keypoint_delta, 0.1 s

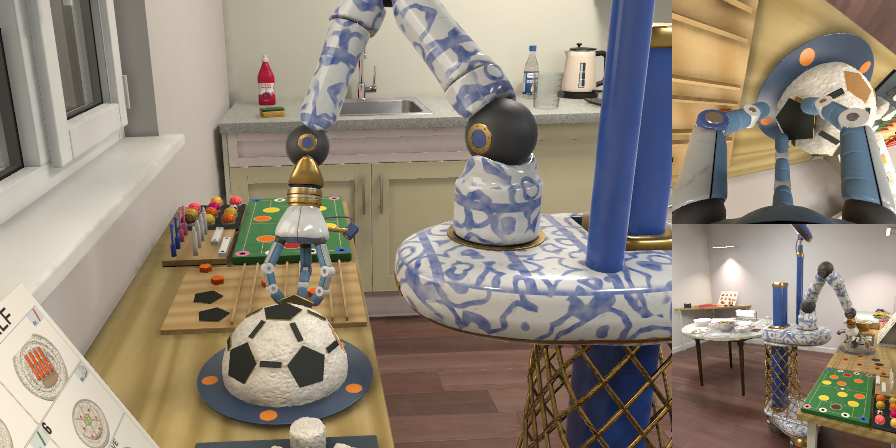R -72 455 1011, -7 92 -39, -11 -39 -91, 44, tips 0 -27 145, 29 14 147, -28 13 147. Base. Camera 536, -1 31 95, 100 2 0

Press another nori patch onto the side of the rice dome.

R501511489500493480503503509t500500500i492499498m508499498 B500500500
